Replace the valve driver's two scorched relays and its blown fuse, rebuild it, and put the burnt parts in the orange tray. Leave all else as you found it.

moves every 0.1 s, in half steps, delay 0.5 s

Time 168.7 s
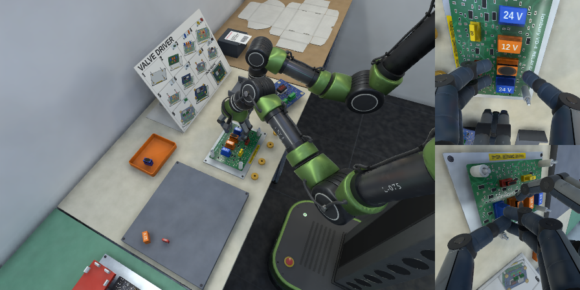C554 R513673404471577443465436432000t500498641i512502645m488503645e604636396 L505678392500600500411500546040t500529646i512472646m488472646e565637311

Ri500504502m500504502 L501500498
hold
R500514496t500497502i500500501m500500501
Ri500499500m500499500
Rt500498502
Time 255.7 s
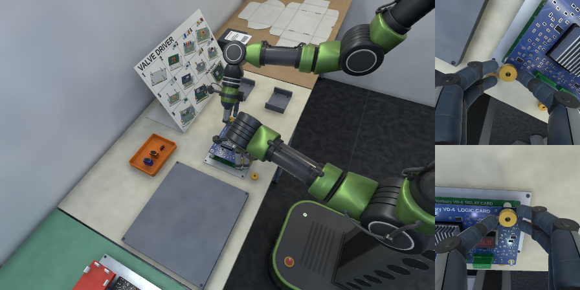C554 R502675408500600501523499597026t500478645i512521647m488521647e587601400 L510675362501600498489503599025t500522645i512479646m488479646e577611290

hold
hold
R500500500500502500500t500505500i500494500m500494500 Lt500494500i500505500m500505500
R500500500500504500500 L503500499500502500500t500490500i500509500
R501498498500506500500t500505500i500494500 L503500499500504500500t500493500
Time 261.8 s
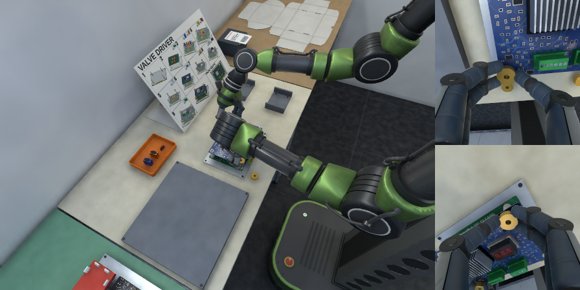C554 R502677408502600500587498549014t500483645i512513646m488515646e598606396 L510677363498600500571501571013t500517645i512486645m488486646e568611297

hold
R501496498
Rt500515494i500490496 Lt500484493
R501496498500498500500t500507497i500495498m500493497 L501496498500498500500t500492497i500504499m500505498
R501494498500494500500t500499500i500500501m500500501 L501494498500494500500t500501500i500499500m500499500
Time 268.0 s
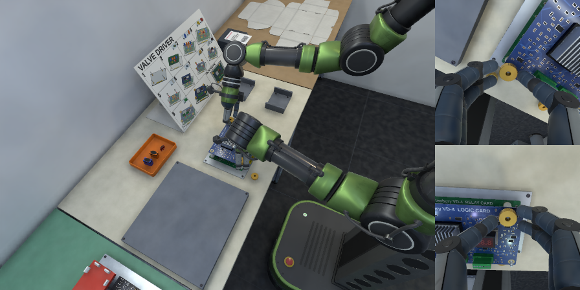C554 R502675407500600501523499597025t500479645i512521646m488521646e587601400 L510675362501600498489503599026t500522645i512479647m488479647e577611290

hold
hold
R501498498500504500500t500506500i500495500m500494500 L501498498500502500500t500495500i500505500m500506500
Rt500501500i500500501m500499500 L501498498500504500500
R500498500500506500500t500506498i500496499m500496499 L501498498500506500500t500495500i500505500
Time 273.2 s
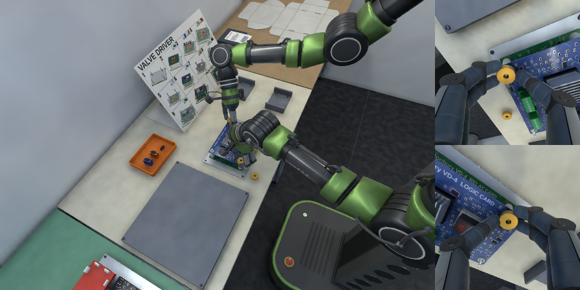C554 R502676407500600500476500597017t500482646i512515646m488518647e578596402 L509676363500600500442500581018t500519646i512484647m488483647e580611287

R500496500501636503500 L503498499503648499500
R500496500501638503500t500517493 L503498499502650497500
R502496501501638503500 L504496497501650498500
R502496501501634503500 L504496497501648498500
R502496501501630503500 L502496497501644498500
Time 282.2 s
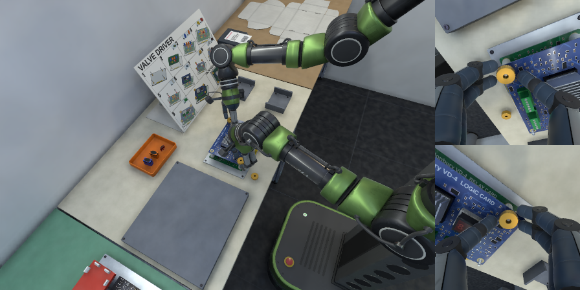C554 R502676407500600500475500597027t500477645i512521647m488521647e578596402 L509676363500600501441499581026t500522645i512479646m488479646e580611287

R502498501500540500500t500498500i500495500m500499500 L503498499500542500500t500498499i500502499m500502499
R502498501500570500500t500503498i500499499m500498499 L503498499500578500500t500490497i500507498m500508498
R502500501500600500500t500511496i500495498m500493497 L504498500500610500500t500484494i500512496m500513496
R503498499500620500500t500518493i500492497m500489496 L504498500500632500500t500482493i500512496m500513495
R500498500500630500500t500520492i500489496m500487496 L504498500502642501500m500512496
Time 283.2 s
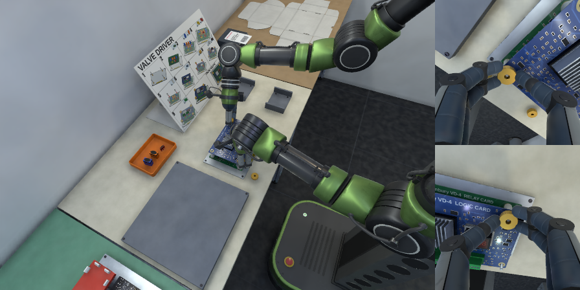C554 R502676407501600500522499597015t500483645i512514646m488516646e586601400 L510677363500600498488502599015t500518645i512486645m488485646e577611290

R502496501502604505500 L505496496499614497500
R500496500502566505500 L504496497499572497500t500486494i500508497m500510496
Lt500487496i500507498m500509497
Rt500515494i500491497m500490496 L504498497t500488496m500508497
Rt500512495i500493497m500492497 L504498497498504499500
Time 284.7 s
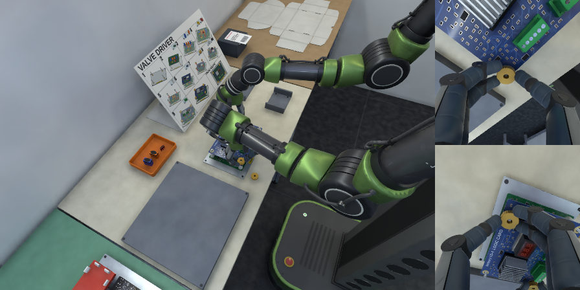C554 R501676408500600499600500497015t500484646i512515647m488517647e604608392 L510676363500600500599500517017t500518645i512484646m488484646e559608305

R498496499497362501500t500499500 L502498501502350501500m500499500
R499496497497362501500 L500498500503350502500t500501500
R501500498497366501500 L500502500503354502500
R504508497498374499500 L500508500503362504500
R504510497498394499500 L499510502503384504500
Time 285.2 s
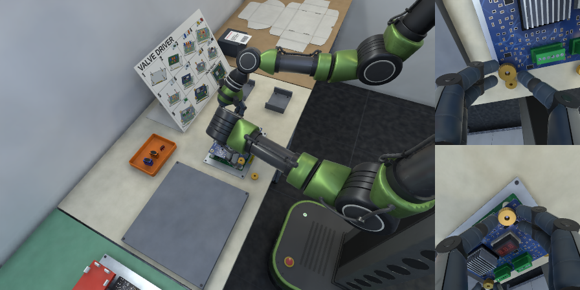C554 R502675408501600501583499556025t500479645i512520646m488522647e599607395 L510675363500600498565501576024t500522645i512480646m488480647e567610298

R504508497498428499500 L500506504504424505500
hold
hold
hold
L503500499499498502500
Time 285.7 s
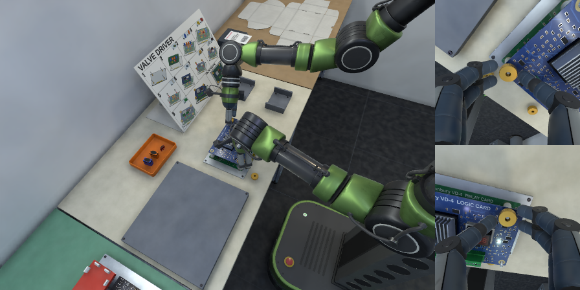C554 R502675408500600501506499600027t500477645i512521647m488521647e584600401 L510675362502600498471503596026t500522645i512479646m488479647e578611289

hold
hold
hold
R500498500500502500500t500507500i500495500m500495500 L500498500500502500500t500494500i500506500m500505500
R500498500500504500500t500510500 L500498500501504498500t500490500i500510500
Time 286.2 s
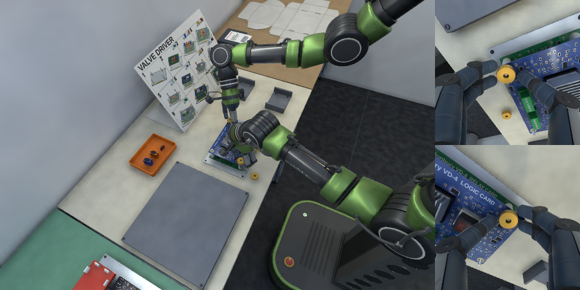C554 R502676407500600500475500597027t500477645i512521647m488521647e578596402 L510676363500600500441500581026t500523645i512479646m488479647e580611287

R500500500500506500500t500505500i500495500m500495500 Li500504500m500505500
R503500499500512500500t500499500i500495500m500495500 L501498498500512500500t500495500m500505500
R502500501500538500500t500499499i500495500m500499500 L503500499500542500500t500498499i500503499m500503499
R502500501500570500500t500506498i500498499m500498499 L504500497500578500500t500493497i500507498m500506498
R503500499500600500500t500512496i500497498m500495497 L504500497500610500500t500490496i500509497m500507497
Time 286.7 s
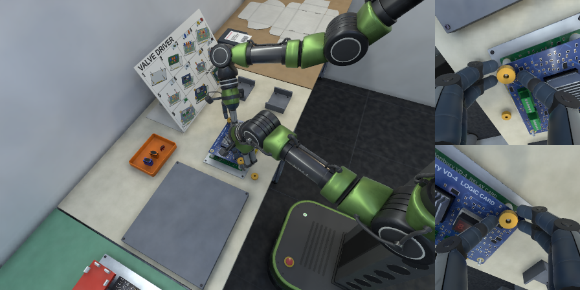C554 R502676407500600500475500597022t500480646i512519647m488519647e578596402 L509676363500600500441500581022t500520645i512481646m488481647e580611287

R501498498500620500500t500516494i500495497m500491496 L504500500500630500500t500489495i500508497m500507497
R500498500502630501500t500516494i500493497m500491497 L504498500502642501500t500487494i500508497m500508497
R500496500501636503500 L504498500503648499500t500486494
R502496501501638503500t500514495 L504498497501652498500t500487495
R502496501501638503500 L504498497501652498500
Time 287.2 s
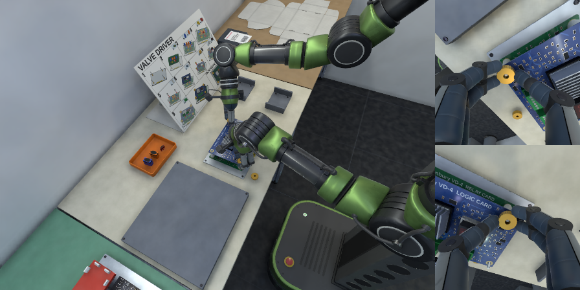C554 R502677408501600500499500600017t500481646i512514646m488517647e580597402 L509676363500600499463501593015t500517646i512485646m488484647e579611288

R502496501501634503500t500513495 L504498497499650497500
R502496501501630503500 L502496497499644497500
R500496500502604505500 L502496497499614497500
R500496500502566505500 L502496497499572497500
hold
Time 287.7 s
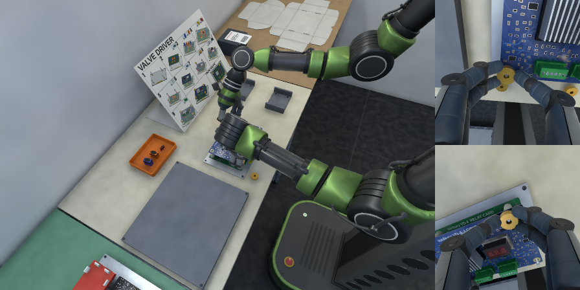C554 R502677407502600500577499564014t500484645i512514646m488516646e595605397 L510677363499600499555501583014t500516645i512486646m488485646e570611295

hold
hold
hold
hold
R501496498500496500500t500506498i500496499m500495499 L501496498500498500500t500494498i500504499m500503499
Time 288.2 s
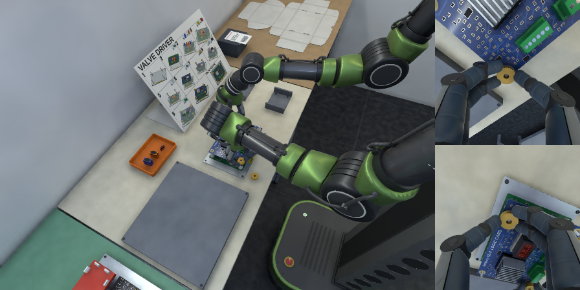C554 R502677408500600499600500498014t500484645i512514646m488516646e603608392 L510677363499600501598501520014t500516645i512485646m488485646e560609304

R503492499500488500500t500499500i500501500m500500501 L501494498500488500500t500501500i500499500m500499500
R503488499500454500500t500498500i500502500m500502500 L500490500500452500500t500502500i500498500m500498500
R503484499500418500500t500497500i500503500m500503500 L500484500500410500500t500503500i500497500m500497500
R503486499500388500500t500497500i500503500m500504499 L500486500500376500500t500503500i500496500m500496500
R502490497500372500500t500497500i500503500 L503490499500360500500m500497500
R502494497499364502500 L503496499500354500500
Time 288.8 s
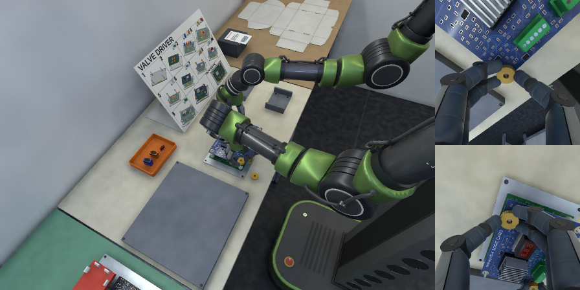C554 R501677408500600500600500496015t500484645i512515646m488517647e604608392 L510676363500600500598500518014t500517645i512485647m488485646e559608305

R499496497499362502500 L502498501502352501500i500498500m500499500
R499498497497362501500t500499500i500502500 L502498501502350501500t500501500m500499500
R501498498497364501500 L502500501503352502500m500499500
R501504498497370501500t500499500 L502504501503358502500m500499500
R504510497498378499500 L502512501503368504500
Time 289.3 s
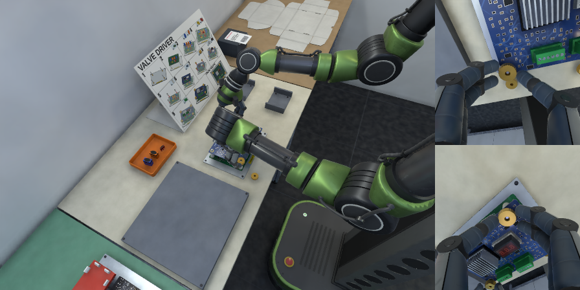C554 R502675408501600501584498554023t500479645i512519646m488521647e600607395 L510674363500600499566501575023t500521645i512481647m488481646e565610299

R504510497498406499500 L501512503504400505500
R504506497498442499500 L499506502504438505500
hold
L502500501
hold
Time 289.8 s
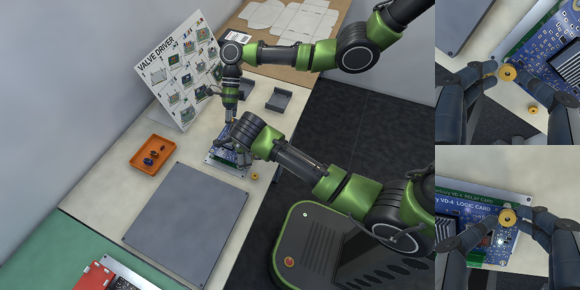C554 R502675408499600501508499600026t500478646i512521646m488521646e586601400 L510675363502600498472502596025t500522645i512479647m488479646e577611290

hold
R501498498501502498500t500502500i500499500m500499500 L503498499500502500500t500498500i500502500m500501500
R500498500501504498500t500505500i500490500m500490500 L503498499498504499500t500495500i500505500m500505500
R501498498501506498500i500495500 L503498499498506499500
R501498498500512500500t500505500i500495500m500495500 L501500498499514502500t500495500i500505500m500505500
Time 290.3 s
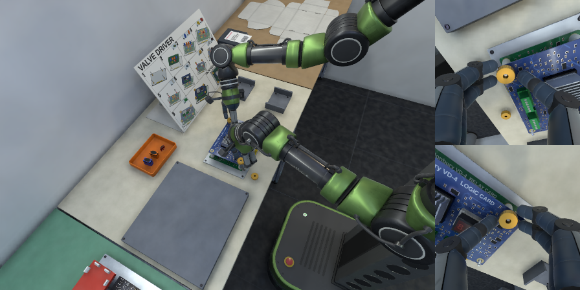C554 R502676407500600500475500597026t500478646i512521646m488521646e578596402 L509676363500600500440500580026t500522645i512479647m488479646e580611287

R503498499500540500500t500501500i500499500 L504500497499544502500t500499500i500501500m500505500
R501498498500570500500t500506498i500496499m500495498 L504500497500578500500t500498499i500503499m500502499
R502498501500600500500t500510496i500492497m500490496 L504500497500610500500t500493497i500506498m500504498
R500498500500620500500t500513494i500490496m500488495 L503498499501630498500t500487494i500509496m500506497
R500498500499630502500i500492497m500490496 L504498500503642499500t500485494i500509496m500507497
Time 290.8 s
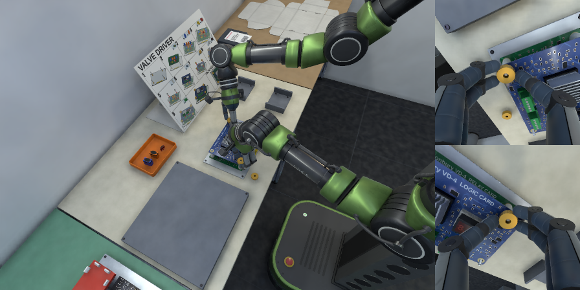C554 R502676407501600500477500597018t500481646i512516647m488516647e577595402 L509676363500600500442501581019t500518646i512482647m488483647e580611287

R500498500499634502500t500513495i500492497m500490497 L504496500503648499500t500486495i500507498m500506498
R500496500501636503500 L504496500503652499500t500487495
R500496500501636503500 L503496499501652498500
R500496500501634503500 L500496500501650498500i500511496
R500496500501630503500 L501498498499644497500
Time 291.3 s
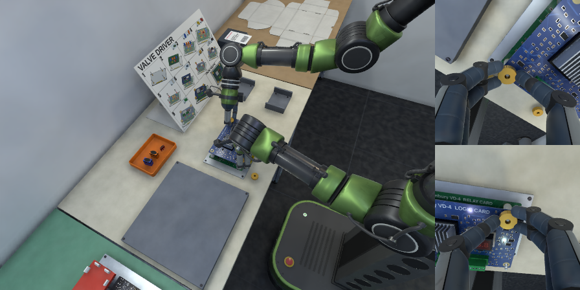C554 R502677408502600500531499595014t500483645i512513646m488514646e586601400 L510677363500600498498502600015t500518645i512486646m488486646e577611290

R498496499500604504500 L501496498499616497500
R498496499502566505500 L500496500499574497500m500503499
Lt500489496i500514495
Rt500510496i500492497 Li500515494m500499500
Rt500511496i500491497m500489496
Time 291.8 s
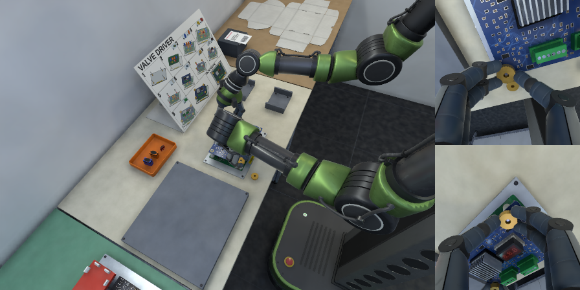C554 R502677408502600499595498533014t500483645i512513646m488514647e600607395 L510677363498600500584501555014t500517645i512484647m488487645e565610299

hold
hold
R500496500500498500500t500505498i500496498m500495498 Li500517494m500499501
R500494500500494500500t500499500i500500499m500501500
R501490498500470500500t500498500i500502500m500502500
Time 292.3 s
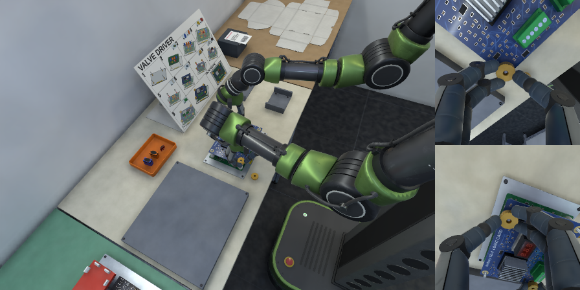C554 R502676408500600500600500496014t500484645i512514646m488515647e604608392 L511677362500600500599500517012t500515644i512481647m488490644e559609304

R501486498498438499500t500497500i500502500m500502500
R503486499498404499500t500496500i500503500m500503500
R503490499498378499500
R501494498499364502500t500499500i500504500m500504500
R501496498499356502500t500499500
R500496500497354501500 Lt500491497i500518493m500498501
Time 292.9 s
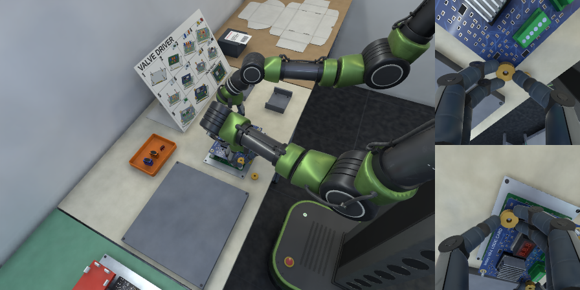C554 R502676408500600500600500503018t500482645i512516646m488517647e604608392 L511677362500600500599500517012t500515644i512481647m488490645e559608304

R500496500497352501500
R503502499496358500500i500501500m500500499
R503510499497368498500t500499500
R505512498497398498500
R505508498498436499500t500499501
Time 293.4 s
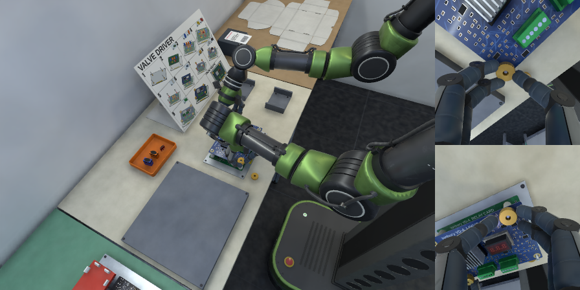C554 R502675407501600501565498576025t500479645i512520646m488521647e597606396 L511677362500600500599500517012t500515644i512481647m488490645e559608304

R504502500498470499500
hold
hold
hold
hold
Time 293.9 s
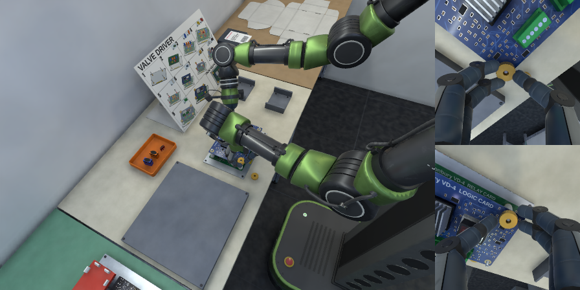C554 R502676407500600500483500599027t500478645i512521646m488521646e580597401 L511677362500600500599500517012t500515644i512482647m488490645e559608304

hold
hold
R503500502
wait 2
R503500502500502500500t500506499i500495500m500496500
R505500503i500490500m500490500
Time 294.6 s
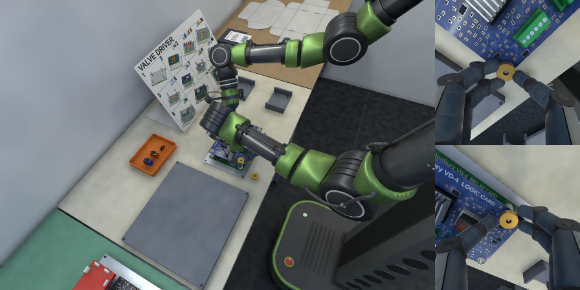C554 R502676407501600500475500597027t500477646i512521646m488521646e577595402 L511677362500600500599500517012t500515644i512481647m488490645e559608304

R503500502499504502500t500506500i500495500 Li500519492m500497501
R503500502499512502500t500499500i500495500m500496500
R503500502500540500500t500503499i500499499m500499499
R502500501502574501500t500508497i500495498m500496498 Li500518493
R502500501502608501500t500513495i500492497m500492497
R502498501500628500500t500513495i500492497m500492497
R501498503499640502500t500513495i500492497m500492497
R501498503499644502500
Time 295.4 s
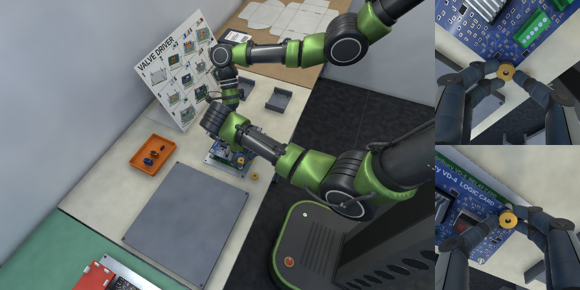C554 R502676407500600500478500597018t500481646i512516647m488516647e578596402 L511677362500600500599500517012t500515644i512482646m488490645e559608304

R501498503501646503500
R503498504501646503500t500512496
R503498504500640504500
R502496501500624504500
R502496501500588504500t500513495i500495498
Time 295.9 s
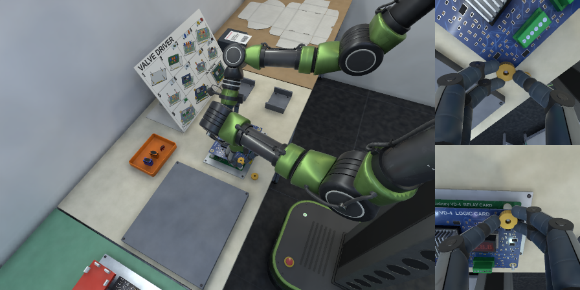C554 R502677407501600501543499590014t500483645i512513646m488514646e590603399 L511677362500600500599500517012t500515644i512482646m488490645e559608304

R501496498500550504500i500498499m500490496
hold
Ri500499500m500487496
hold
Li500517493m500496501
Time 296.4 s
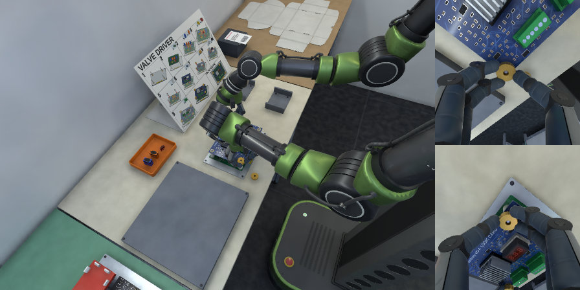C554 R502677408502600500598498517014t500483645i512511645m488516646e602608393 L511677362501600500599499517012t500515644i512482646m488490645e559608304

Rt500508497m500489496 Lt500493498i500513495m500497501
R503498495t500503499i500499500m500496499 Lt500498499i500505498m500499500
Rt500499500i500501500m500501500 Lt500501500i500499500
Rt500498500i500502500m500502500 Lt500502500i500498500m500498500
Rt500497500i500504500m500503500 Lt500504500i500498500m500496500
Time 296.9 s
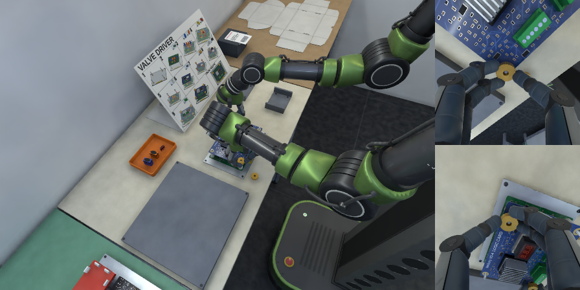C554 R502677409500600500600500496013t500484644i512510645m488518647e604608392 L511677362500600500599500517012t500515644i512482646m488490645e559608304

Rt500496500i500504500m500504500 Lt500505500i500497500m500494500
Rt500493500i500510500m500504500 Lt500506500i500495499m500487501
Rt500495501i500511500 Lt500505501i500496500m500485502
Ri500508500 Li500499500m500487501
Ri500503500 Lt500502501m500496501
R503494499 L502494497501500503500i500502500
R506474497500498500500 L503478495507498508500t500501500m500503500
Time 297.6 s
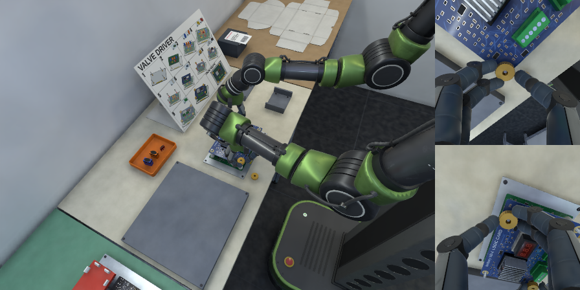C554 R502676408500600500600500495021t500480645i512515646m488521647e604608392 L511677362501600500599499516018t500519645i512478647m488489645e559608304

R514454492500490500500 L506458494512490511500
R543454476500464500500 L518456487506458506500
R577466456501432498500 L535464478496424495500
R605480439500408500500 L548478472492394489500
R619488431500394500500 L553488468496382491500
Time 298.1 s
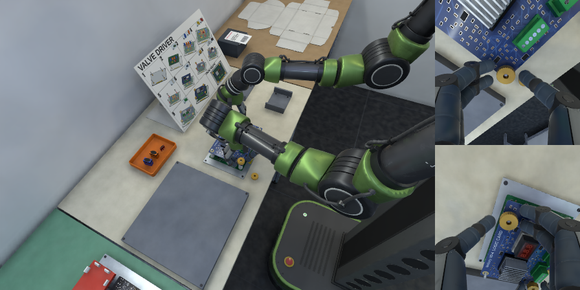C554 R502676408500600500600500496032t500475646i512524646m488524647e604608392 L510676363500600500599500516032t500524646i512476647m488474647e559608305

R623494427499388502500 L552504469500388496500
R624498425499386502500 L542520473501406498500
R612508432497398501500 L529536482501436498500
R592520442498414499500 L515544490
R560536462498442499500 L507536495
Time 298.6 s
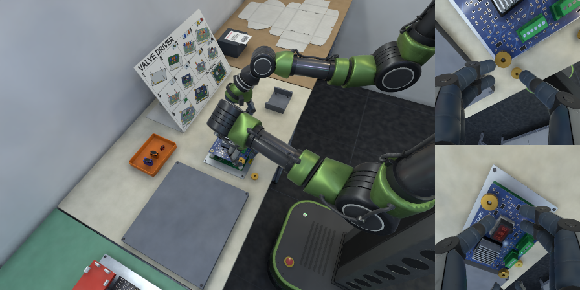C554 R511670403501600500597499523032t500475646i512524646m488524647e613610390 L514670360497600501589502547031t500524646i512476647m488476646e567611297

R534546480 L503522499
R516540493
hold
hold
hold
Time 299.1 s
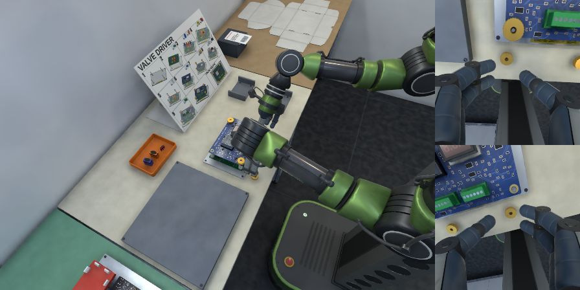C554 R534670390499600501558500581032t500475646i512524646m488524647e629611387 L521674355500600499548500588031t500524646i512476647m488476646e580611287

hold
hold
hold
hold
R501498498
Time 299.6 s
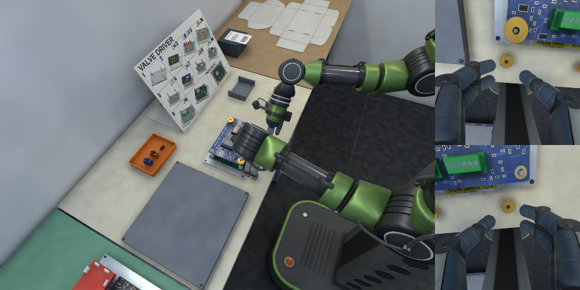C554 R538677387500600500547500589032t500475646i512524646m488524647e631611387 L522677355500600499546500589031t500524646i512476647m488476646e581611287

R500498496
hold
hold
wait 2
R502522501500498500500 L501520498
R503542502 L501542498502500501500
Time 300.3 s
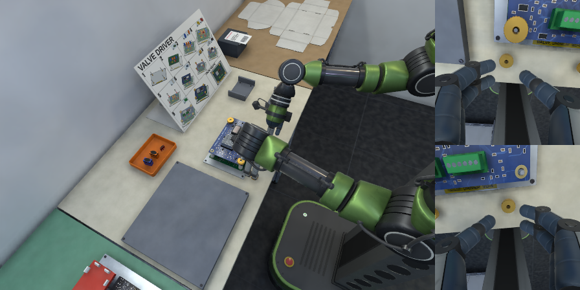C554 R538677387500600500547500588032t500475646i512524646m488524647e631611387 L522677355500600500546500589031t500524646i512476647m488476646e581611287

R503554502 L501554498
R503552502 L501552498
R502546501500500500500 L501546498
R503538499 L501538498
R503526499 L501526498
R503514499500500500500
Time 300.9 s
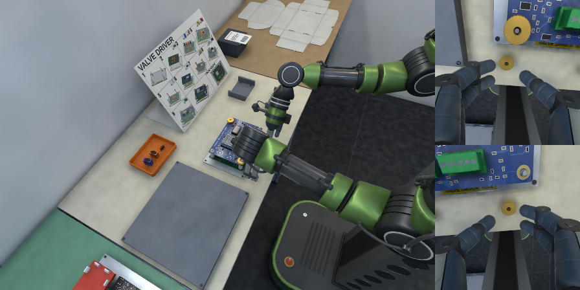C554 R538680387500600500546500589032t500475646i512524646m488524647e630611387 L522680355500600500546500589031t500524646i512476647m488476646e581611287

L503504499
hold
hold
R501498498t500505500i500497501m500495500 Lt500496500i500504500m500504500
Rt500512500i500489501m500488500 Lt500488500i500512500m500512500
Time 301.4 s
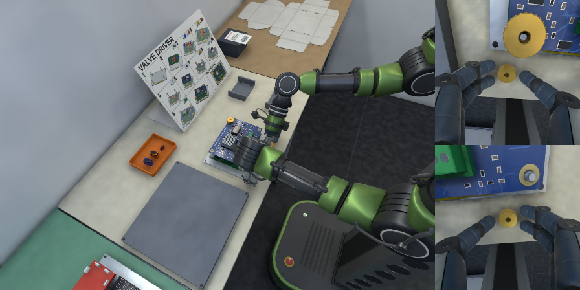C554 R538689387500600500546500589032t500475646i512524646m488524647e629611387 L521689355500600500546500589031t500524646i512476647m488476646e579611288

hold
Rt500506500i500494500m500494500 Lt500497499i500502499m500502499
Rt500502499i500498499m500498499 Lt500493497i500505498m500506498
Rt500508496i500494497m500493497 Lt500486493i500510495m500510495
Rt500515493i500489495m500489495 Lt500483492i500513495m500513495
Rt500518491i500486494m500486494 Lt500485493
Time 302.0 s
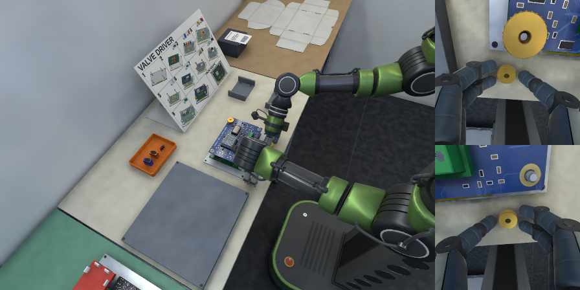C554 R538689387500600500546500589025t500479646i512522647m488520647e628611388 L522689355500600500546500589024t500521646i512480647m488480647e579611288

R503496499t500517492m500486494 L501496498t500486494m500513495
R503484499t500516493i500486495 L501482498i500513496
R503466499 L501464498t500487495
R500440500 L503436499
R500422500500498500500 L499416502500496500500
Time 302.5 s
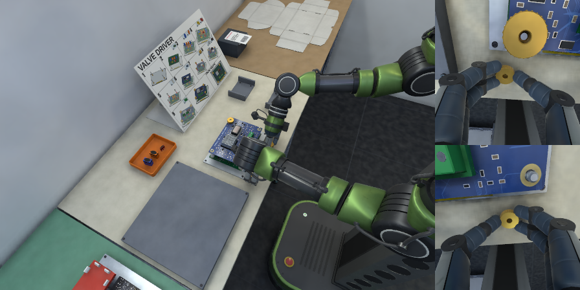C554 R538689387500600500546500589014t500485645i512516647m488515647e628611388 L522689355500600500546500589013t500515644i512484646m488484646e579611288

R494410506500486500500 L488406509500488500500
R489410515500470500500 L470412517500474500500
R475432528500442500500 L446438532500456500500
R464460540501418498500 L423466544500440500500
R456484546501404498500 L409486552500428500500
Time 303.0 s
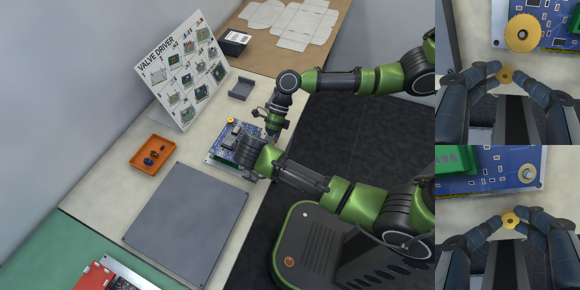C554 R538685387500600500546500589013t500486644i512516647m488515647e629611387 L521685355500600500546500589013t500515644i512484646m488484646e580611287

R456494546499402497500 L403494555500424500500
R466508536498420499500 L402496557500422500500
R480516523498442499500 L403496555501422503500
R492518509 L405496555501422503500
R498510503500484500500 L412498551501428503500
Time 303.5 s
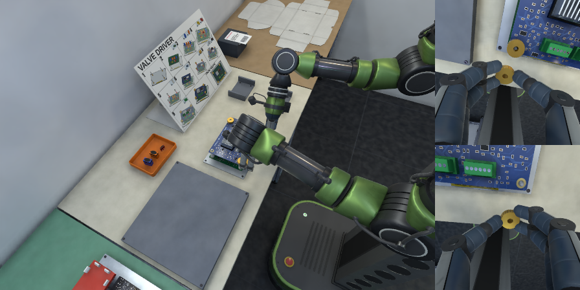C554 R535670391500600500522500597013t500486644i512516647m488515647e623611389 L514670359500600500528500596013t500515644i512485646m488484646e578611289

L432508540501444503500
L455518527501462503500
L477520512
L491512504
hold
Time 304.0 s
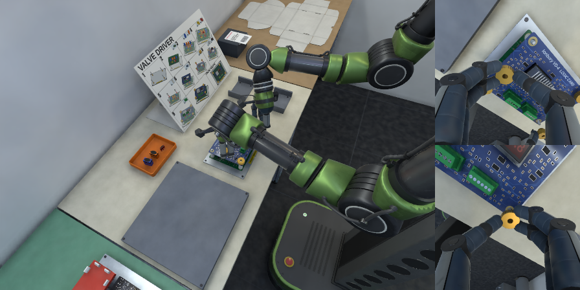C554 R528672398500600500472500596013t500486644i512516647m488515647e607609393 L495670370501600499476501597013t500515644i512485646m488484646e566610299

Rt500514494i500485494m500485494
hold
R503498499
hold
R503502499 L502504501i500513494
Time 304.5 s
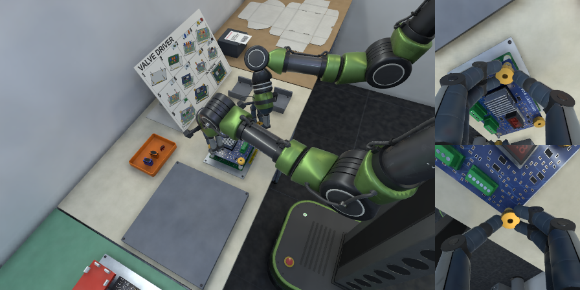C554 R528673398500600500469500595013t500486644i512516647m488515647e606609393 L485672376500600499451500587013t500515644i512485646m488484646e560609305

R503506499 L502508501
R503508499 L503508499501500498500
R503506499 L503508499
R501506498 L503506499
R501508498 L503508499
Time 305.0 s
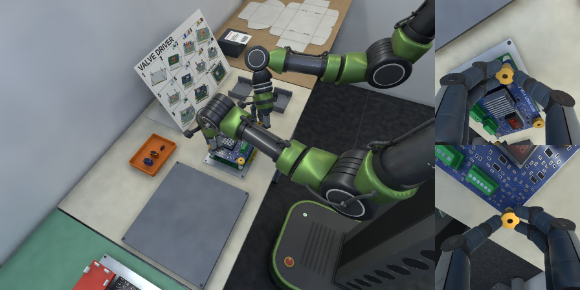C554 R528672398500600500469500595013t500486644i512516647m488515647e606609393 L485672376500600500451500587013t500515644i512485646m488484646e560609305

R501508498 L503508499
R503508499 L503508499
hold
hold
hold
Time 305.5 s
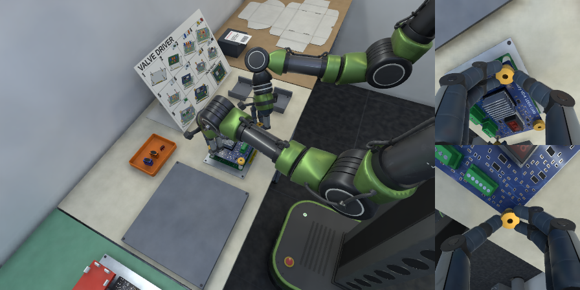C554 R528674398500600500469500595013t500486644i512516647m488515647e606609393 L485674376500600500451500587013t500515644i512485646m488484646e559608305

hold
R501500498 L501500498
R501502498 L501502498
R501504498 L501504498
R503504499502506501500 L503502499500506500500
